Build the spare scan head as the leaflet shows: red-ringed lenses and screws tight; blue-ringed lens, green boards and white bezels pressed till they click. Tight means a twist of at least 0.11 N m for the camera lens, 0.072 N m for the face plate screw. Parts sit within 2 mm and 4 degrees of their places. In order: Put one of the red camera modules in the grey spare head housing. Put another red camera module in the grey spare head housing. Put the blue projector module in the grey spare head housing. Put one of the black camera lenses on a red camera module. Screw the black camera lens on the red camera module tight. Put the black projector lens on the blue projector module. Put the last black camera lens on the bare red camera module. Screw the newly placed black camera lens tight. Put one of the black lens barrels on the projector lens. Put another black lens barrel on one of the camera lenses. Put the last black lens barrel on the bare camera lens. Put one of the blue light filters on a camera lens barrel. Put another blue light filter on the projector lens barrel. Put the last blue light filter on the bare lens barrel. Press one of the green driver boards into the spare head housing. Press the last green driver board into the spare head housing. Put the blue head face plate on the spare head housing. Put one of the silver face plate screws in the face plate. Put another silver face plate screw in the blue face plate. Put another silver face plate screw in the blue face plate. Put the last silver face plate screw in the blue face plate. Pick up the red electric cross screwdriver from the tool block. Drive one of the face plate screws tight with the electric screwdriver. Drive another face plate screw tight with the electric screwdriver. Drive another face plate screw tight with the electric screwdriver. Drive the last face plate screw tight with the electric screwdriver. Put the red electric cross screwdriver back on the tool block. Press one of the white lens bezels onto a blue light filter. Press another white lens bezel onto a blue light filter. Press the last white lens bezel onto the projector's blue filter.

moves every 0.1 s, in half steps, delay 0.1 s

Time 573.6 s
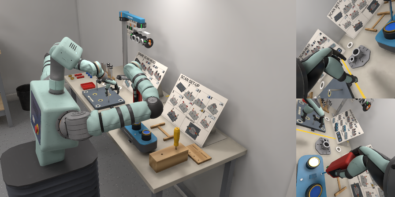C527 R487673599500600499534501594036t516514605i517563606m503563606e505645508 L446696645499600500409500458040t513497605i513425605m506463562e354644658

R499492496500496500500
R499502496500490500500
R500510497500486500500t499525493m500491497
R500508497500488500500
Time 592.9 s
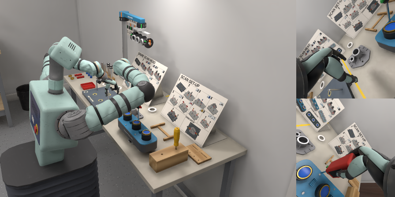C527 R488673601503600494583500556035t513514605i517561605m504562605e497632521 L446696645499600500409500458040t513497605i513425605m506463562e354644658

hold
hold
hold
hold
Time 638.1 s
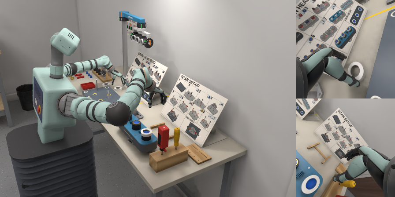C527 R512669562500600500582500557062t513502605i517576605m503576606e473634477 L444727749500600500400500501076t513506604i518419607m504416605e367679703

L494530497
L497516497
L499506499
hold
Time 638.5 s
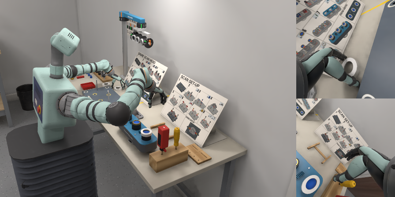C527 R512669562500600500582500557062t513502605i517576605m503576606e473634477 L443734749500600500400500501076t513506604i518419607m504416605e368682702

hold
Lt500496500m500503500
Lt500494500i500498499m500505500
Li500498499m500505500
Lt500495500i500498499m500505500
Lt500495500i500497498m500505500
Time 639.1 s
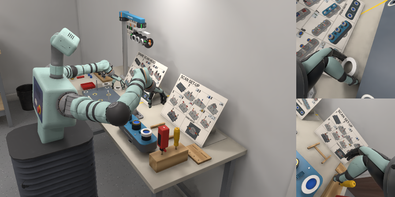C527 R512669562500600500582500557062t513502605i517576605m503576606e473634477 L443734750500600500400500501068t513501604i518420607m504420605e368682702

Lt499495500i500497498m500505500
Lt500495500i500492498m500505500
Lt500495500m500505500
Lt500495500m500505500
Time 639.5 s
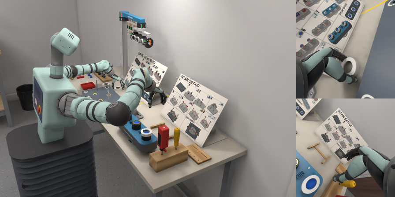C527 R512669562500600500582500557062t513502605i517576605m503576606e473634477 L443734750500600500400500501060t513496604i517420607m504426605e368682702

Lt500491500i500503501m500503500
Lt501480498i500512502m500506499
Lt501472495i500518503m500509498
Lt501475496i500514502m500512498
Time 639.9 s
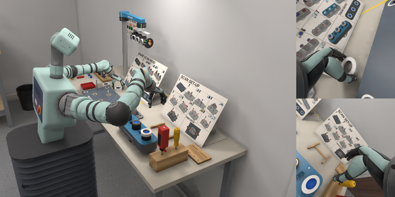C527 R512669562500600500582500557062t513502605i517576605m503576606e473634477 L443734750500600500400500501057t513492605i517419607m504425605e368682702

Lt500476495i500513500m500518497
Lt500476495i499514500
hold
Lt500474494i499511500
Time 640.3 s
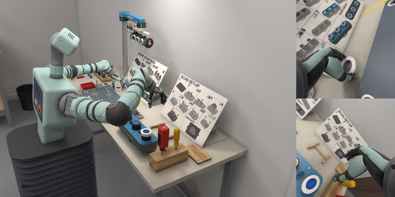C527 R512669562500600500582500557062t513502605i517576605m503576606e473634477 L443734750500600500400500501052t514490605i518424607m503425605e368682702

hold
L499492499
L499472499
L499450493
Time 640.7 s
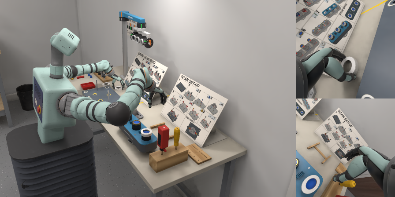C527 R512669562500600500582500557062t513502605i517576605m503576606e473634477 L443734750500600500400500501052t513490604i517424607m502426605e368682702

L499434469
L500430438
L501446412499500499500
L502464398
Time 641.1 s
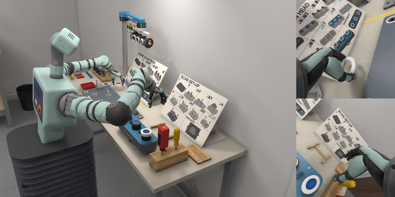C527 R512669562500600500582500557062t513502605i517576605m503576606e473634477 L444721743500600501400500501052t513490604i517424607m502426605e360676704

L505476393
L509484391t499474495m502516498
L509486391
L511486390
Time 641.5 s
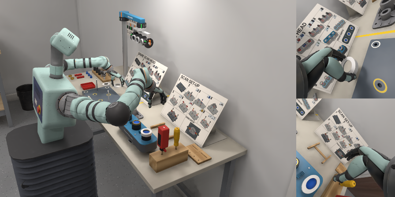C527 R512669562500600500582500557062t513502605i517576605m503576606e473634477 L446716720500600501400500500052t513490604i517424607m503426605e351672704

L513486390
L515486392
L518484392
L519484393
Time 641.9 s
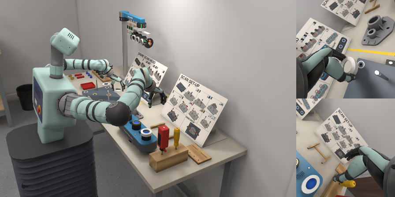C527 R512669562500600500582500557062t513502605i517576605m503576606e473634477 L449713696500600500400500500053t512490604i518425607m504425605e352671705

L520484395
L520484395
L520482395
L522480396
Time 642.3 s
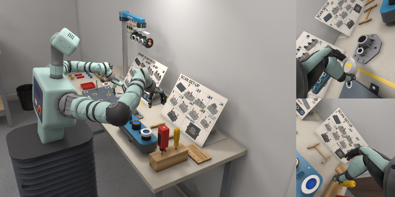C527 R512669562500600500582500557062t513502605i517576605m503576606e473634477 L454710672500600500400500500053t512490604i518425607m504425605e364674704

L524478396
L526476398
L524474399e598506465
L523472398t502474494e600500458
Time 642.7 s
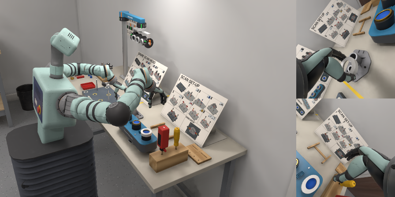C527 R512669562500600500582500557062t513502605i517576605m503576606e473634477 L460706650500600500400500500053t512490604i518425607m504425605e384676701

L523470398e598488451
L524468399e596480445
L523466401e590474439
L523470403e582474433
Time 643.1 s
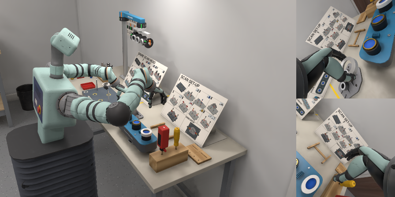C527 R512669562500600500582500557062t513502605i517576605m503576606e473634477 L466700627500600500400500500053t512490604i518425607m504425605e406674690

L521482413e567482434
L516496429
L508514458
L502526487
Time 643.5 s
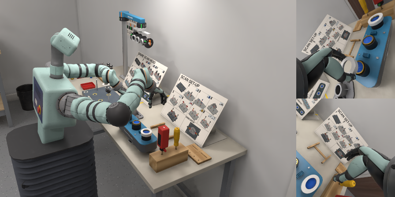C527 R512669562500600500582500557062t513502605i517576605m503576606e473634477 L472697607500600500400500501052t512490604i518425607m504425605e422669676

L497518500
hold
Lt503474495
hold
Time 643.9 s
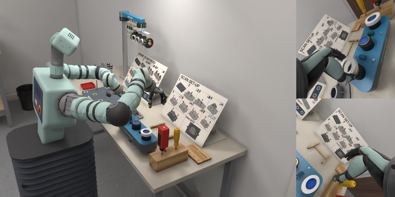C527 R512669562500600500582500557062t513502605i517576605m503576606e473634477 L472701606500600500400500501052t512490604i518425607m504425605e422672674

hold
hold
L496496504
L497498506
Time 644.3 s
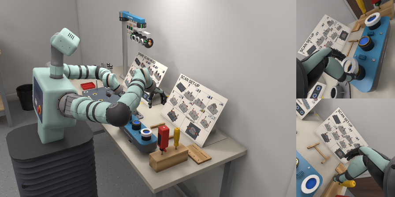C527 R512669562500600500582500557062t513502605i517576605m503576606e473634477 L472701605500600500400500501052t514490604i518425607m504426606e422672674

L497498503
L496496501
Lt500474495
hold
L496500501503500500500t501462488i499520499m501520495
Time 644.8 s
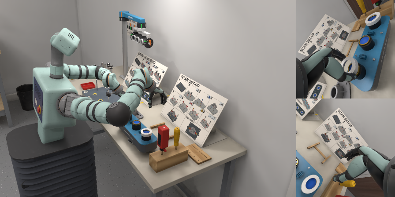C527 R512669562500600500582500557062t513502605i517576605m503576606e473634477 L472701606500600500400500501053t514490604i518425607m504426606e422672675

L494506500504500499500t502459486i499523499m501522495
L493510498504500499500t502456484i499525497m500524494
L492510500506500500500i499525497
L494510500
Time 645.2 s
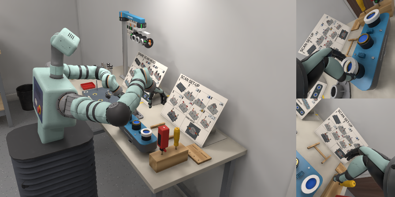C527 R512669562500600500582500557062t513502605i517576605m503576606e473634477 L471703606500600503400500501052t513490604i518426607m503426605e422672674

L497512500
L496512501
L496508501
L499504501
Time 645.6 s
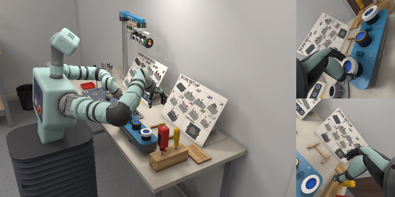C527 R512669562500600500582500557062t513502605i517576605m503576606e473634477 L471706606500600504400500501052t512490604i517426607m503426605e422674674

hold
hold
hold
hold
hold
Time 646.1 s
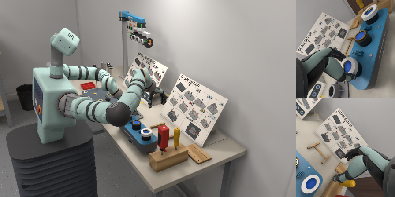C527 R512669562500600500582500557062t513502605i517576605m503576606e473634477 L471707606500600504400500501051t512490604i517426607m503426605e422675674

L496502501
L496506501
L497510503
L497512503
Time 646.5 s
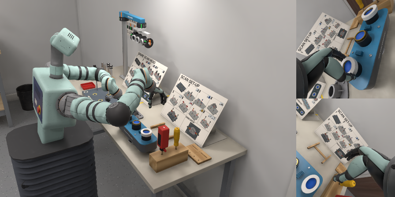C527 R512669562500600500582500557062t513502605i517576605m503576606e473634477 L471707606501600504400501501051t512490604i517426607m503426605e422675674

L499514501
L499518501
Lt505455483i500525497m501521496
L497514503
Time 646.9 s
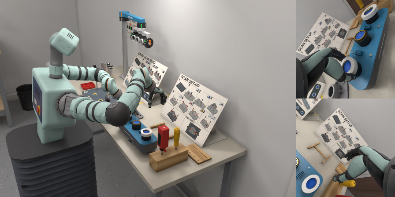C527 R512669562500600500582500557062t513502605i517576605m503576606e473634477 L471708606501600504400501501051t512490604i517426607m502426605e421675674

L497508503
L497502503
L497498503
L497496500
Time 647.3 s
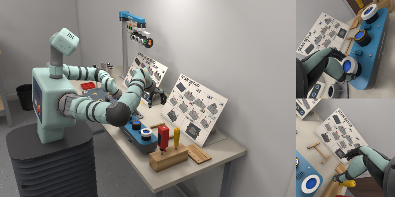C527 R512669562500600500582500557062t513502605i517576605m503576606e473635477 L471708606501600504400501501051t513490604i518426607m502426605e421675674

L497496500
hold
hold
Lt501476496i499513500m501511499
Lt500501500i500501500m500501500
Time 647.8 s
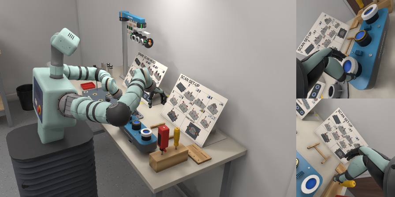C527 R512669562500600500582500557062t513502605i517576605m503576606e473634477 L471707606500600504400500501051t513490604i519426607m502426605e422675674

Li500499500m500499500
Lt500501500i500498500m500498500
Lt500501500i500498501m500498500
Lt500501500i500497501m500497500
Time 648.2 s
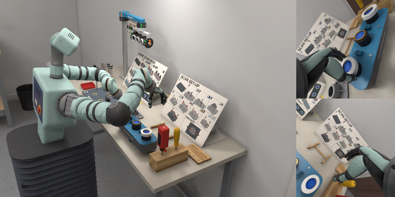C527 R512669562500600500582500557062t513502605i517576605m503576606e473634477 L471707606500600504400500501056t513493605i519424606m502424605e422675674

Lt500509499i500491498m500492500
Lt500515499i500485494m501488500
Lt500512500i499487495m501492500
Lt500506500i499491496m501497499
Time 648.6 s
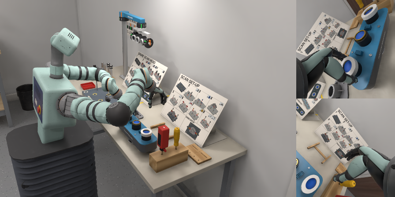C527 R512669562500600500582500557062t513502605i517576605m503576606e473634477 L471707606500600504400500501071t513501604i518417606m502417606e422675674

Li500497498m500502499
Lt500499500i500499500m500502500
Li500501500
Li500501500
L497484503i500503501
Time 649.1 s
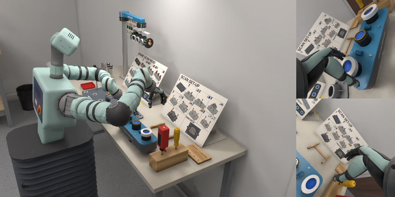C527 R512669562500600500582500557062t513502605i517576605m503576606e473634477 L471707606500600504400500501080t513506604i518412604m503415605e422675674

L497464503i500503501
L502460520
L509476557e471500537
L513496586e451520553
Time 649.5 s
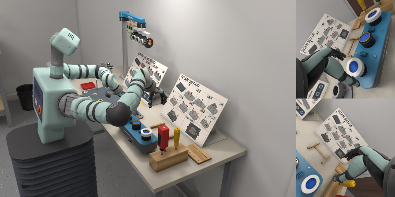C527 R512669562500600500582500557062t513502605i517576605m503576606e473634477 L472701609500600504400500501078t513506604i518415605m503415605e422671676

L511512598
L508522601
L505522601500496500500
L500520598500494500500
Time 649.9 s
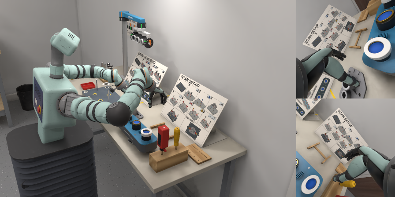C527 R512669562500600500582500557062t513502605i517576605m503576606e473634477 L475705631500600503400500500078t513506604i518415605m503415605e409675687

L496518599500494500500
L491516600500494500500
L486510603499494499500
L479506601499494499500
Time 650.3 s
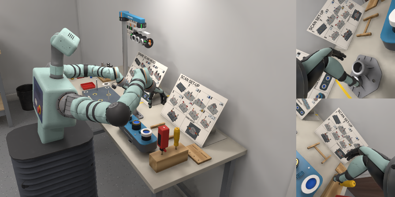C527 R512669562500600500582500557062t513502605i517576605m503576606e472634477 L473709653500600503400500496078t513506604i518415605m503415605e394677696

L474502599500494500500
L470498598500494500500
L466496596500492500500
L462494597
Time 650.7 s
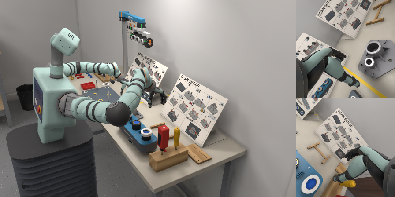C527 R512669562500600500582500557062t513502605i517576605m503576606e472634477 L467710676500600502400500491078t513506604i518415605m503415605e378675702

L459492594500494500500
L458490593500494500500
L456490591500494500500e447484505
L453492591500494500500
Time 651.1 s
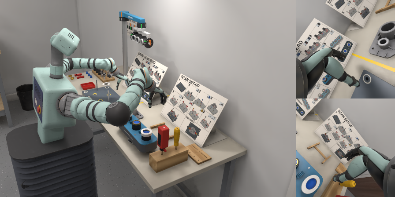C527 R512669562500600500582500557062t513502605i517576605m503576606e473634477 L458708697500600502401501487078t513506604i518415605m503415605e364669705

L452492590500494500500
L452490590500494500500
L451492588499494501500
L449496587499494501500
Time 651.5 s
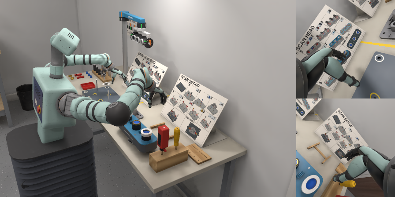C527 R512669562500600500582500557062t513502605i517576605m503576606e473634477 L448707718500600501401501483078t513506604i518415605m503415605e352664706

L449496587500494500500
L448498588500494500500
L448500588500494500500
L449502587500494500500
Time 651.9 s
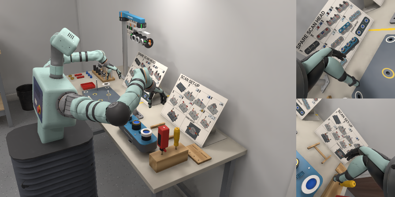C527 R512669562500600500582500557062t513502605i517576605m503576606e473634477 L436707738500600500402500479078t513506604i518415605m503415605e346662705

L448508585501494501500
L448514585
L450522584501496501500
L454534572
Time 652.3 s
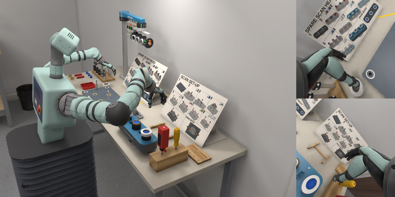C527 R512669562500600500582500557062t513502605i517576605m503576606e473634477 L424710757500600499403500475078t513506604i518415605m503415605e347664705

L467546552
L480548532
L491540511
L499526499
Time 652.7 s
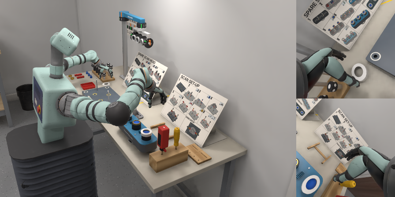C527 R512669563500600500582500557062t513502605i517576605m503576606e473634477 L418720768500600499403500475078t513506604i518415605m503415605e353671705

L500510497
hold
hold
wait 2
L500494494
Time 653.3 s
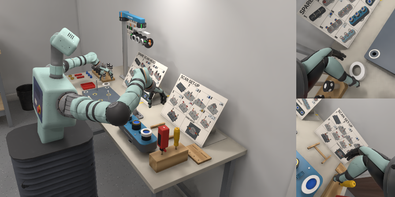C527 R512669562500600500582500557062t513502605i517576605m503576606e473634477 L418723768500600500403500474078t513506604i518415605m503415605e354673704

hold
L499496496
hold
hold
